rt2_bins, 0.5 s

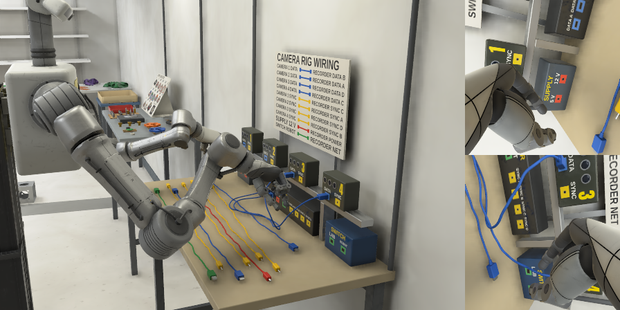R 661 -268 141, 26 -59 -77, 92 40 1, 13, tips 15 30 134, 16 71 135, 7 47 80, -11 44 71. L 667 359 133, 25 59 -77, -94 34 -5, 13, tips 15 -30 135, 17 -72 136, 7 -47 80, -11 -44 71. Base. Camera 57 -1441 652, 35 90 -27, 93 -36 0

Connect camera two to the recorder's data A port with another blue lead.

0 148 120 78 129 128 74 223 128 128 128 128 128 128 128 128 128 128 128 128 127 160 83 130 133 189 223 128 128 128 128 128 128 128 128 128 128 128 128 128 128 128
